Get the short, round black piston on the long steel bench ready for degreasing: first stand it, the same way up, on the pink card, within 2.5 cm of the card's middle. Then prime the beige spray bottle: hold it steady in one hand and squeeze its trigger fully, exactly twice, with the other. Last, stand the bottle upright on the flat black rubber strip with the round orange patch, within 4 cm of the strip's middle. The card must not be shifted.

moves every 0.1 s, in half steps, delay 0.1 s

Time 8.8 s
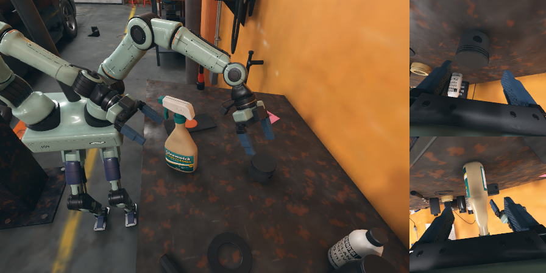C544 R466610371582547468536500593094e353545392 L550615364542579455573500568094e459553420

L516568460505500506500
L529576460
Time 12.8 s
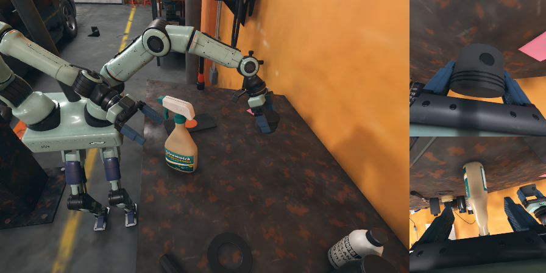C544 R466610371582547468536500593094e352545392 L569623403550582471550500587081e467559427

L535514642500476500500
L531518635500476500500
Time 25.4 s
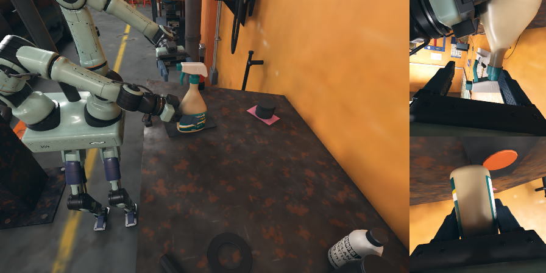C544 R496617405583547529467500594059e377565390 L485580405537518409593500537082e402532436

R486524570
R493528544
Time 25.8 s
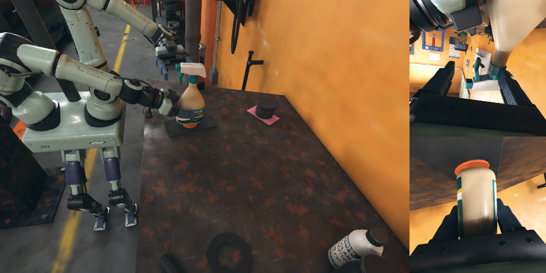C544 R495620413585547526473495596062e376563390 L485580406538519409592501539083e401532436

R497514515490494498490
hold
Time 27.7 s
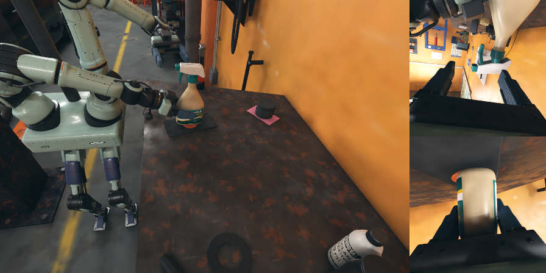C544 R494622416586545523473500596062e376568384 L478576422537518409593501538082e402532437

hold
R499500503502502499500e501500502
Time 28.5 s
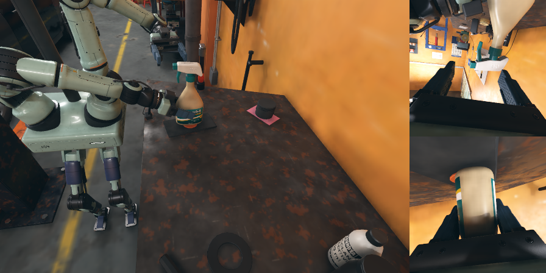C544 R494622416587544522475500597061e376569383 L476575425537518409593501537082e402532437

R498500505495500498500
R498500505492500497500
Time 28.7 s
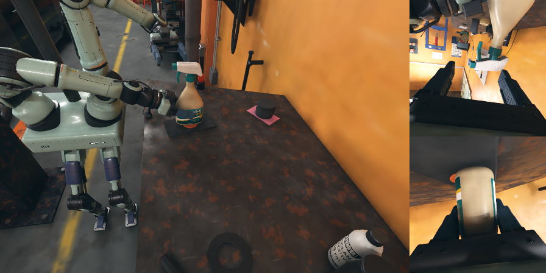C544 R494622416587544522475501597061e376569383 L476575425537518409593501537082e402532437

R497500508492500497500
R498500505492500497500
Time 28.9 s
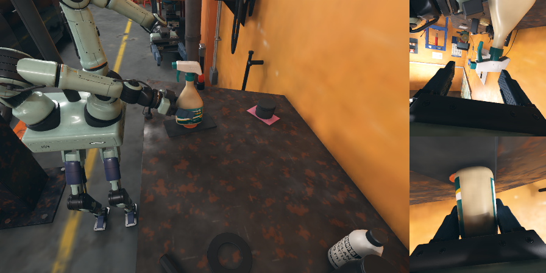C544 R493622417587544521475504597061e376569382 L476575425537518409593501537082e402532437

R498500505493498499500
R499498503496498500490
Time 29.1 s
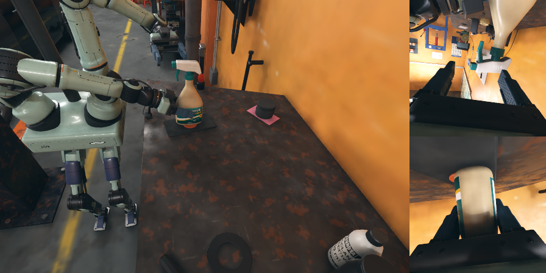C544 R493622417588544520476506597060e376569382 L476575425537518409593501537082e402532437

hold
hold
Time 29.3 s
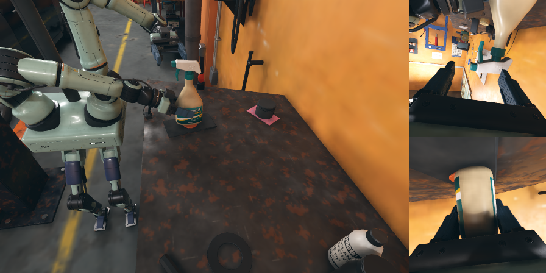C544 R493622418588544520475507596060e376569383 L476575425537518409593501537082e402532437

hold
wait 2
R500502500500500500534
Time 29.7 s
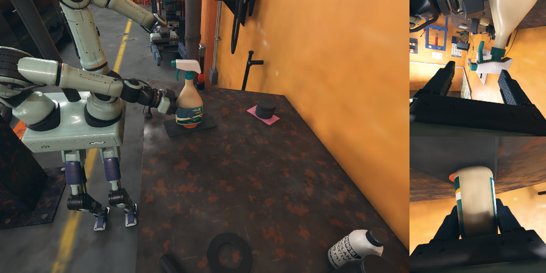C544 R493622418587544520475507596060e376569383 L477575425537518409593501537082e402532437

hold
R500502500
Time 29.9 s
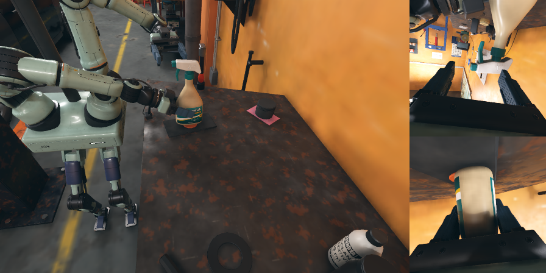C544 R493622418588544520475507596064e376569383 L477575425537518409593501537082e402532437

hold
R490496498 L498496505
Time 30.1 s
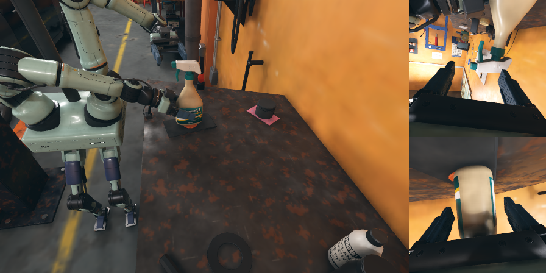C544 R493622418588544520475507596094e376569383 L476575425537518409593501537082e402532437

R472488494 L493486517e504500495
R449474488 L487474531e496500505
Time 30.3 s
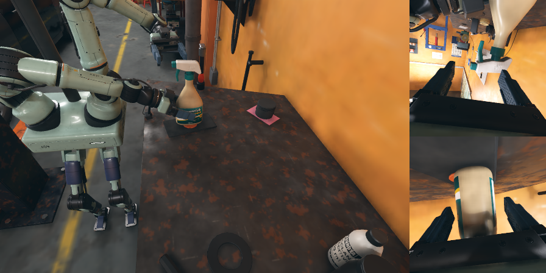C544 R493622418587544520475507596094e376569383 L476575426537518409593501537082e402532437

R424462483 L481462546e480502522
R409454479 L480460549e466504540
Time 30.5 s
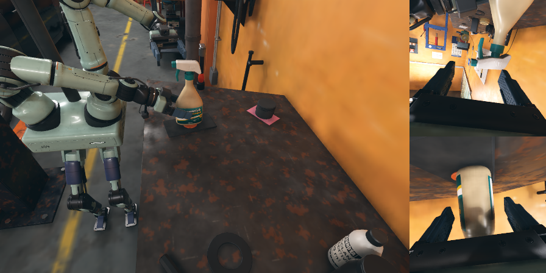C544 R489620417588544520475507596094e373567381 L475573428537518409593501537082e402532437

R399450478 L481464546e461506547
R407454480 L486474534e466506540
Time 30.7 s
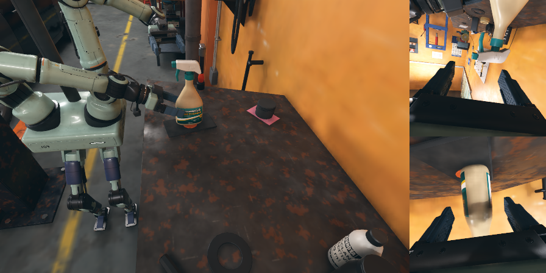C544 R481616415588544520475507597094e367564378 L474570432537518409593501537082e400532439

R423462481 L492484520
R446474487
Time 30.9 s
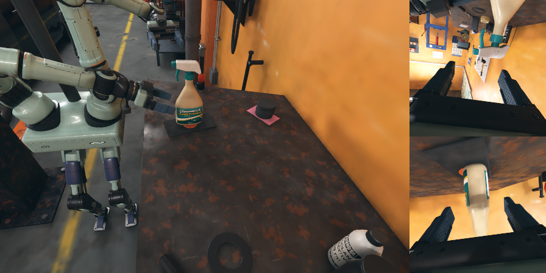C544 R474612413588544519475507596094e359560376 L473568435536518409593501537082e397532443

hold
hold
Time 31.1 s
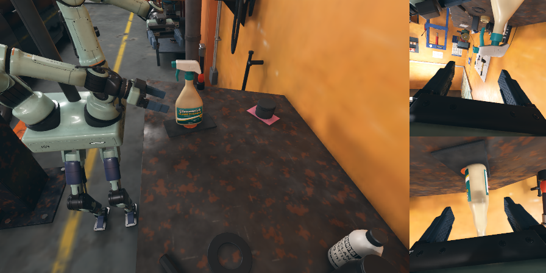C544 R469610412588544519475507597094e354557375 L472567436536518409593501537082e396533444

hold
hold
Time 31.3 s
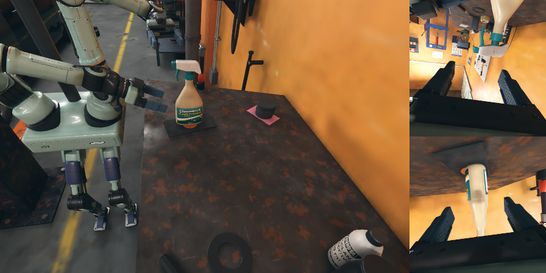C544 R469610412588544520475507596094e353556375 L472567436537518409593501537082e396533444

hold
hold
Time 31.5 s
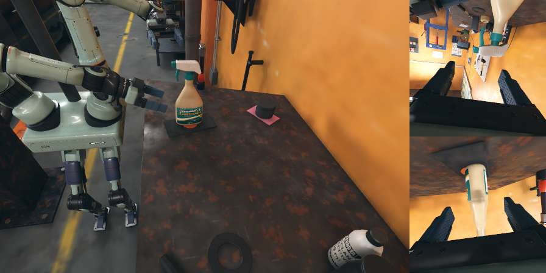C544 R469610412587544520475507596094e352556375 L472567436537518409593501537082e396533444

hold
R500500500
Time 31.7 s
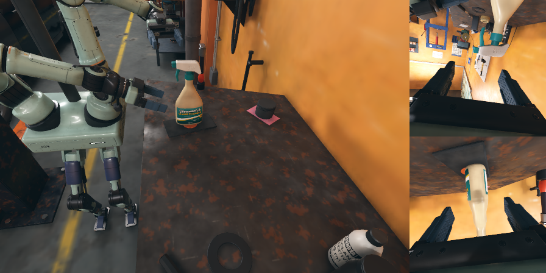C544 R469610412587544520475507596094e353556375 L472567436537518409593501537082e396533444

hold
hold
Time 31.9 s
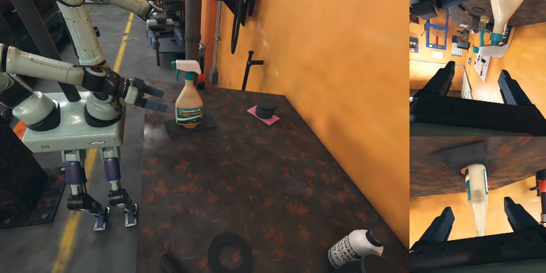C544 R469610412587544520475507596094e353556375 L472567436537518409593501537082e396533444

done
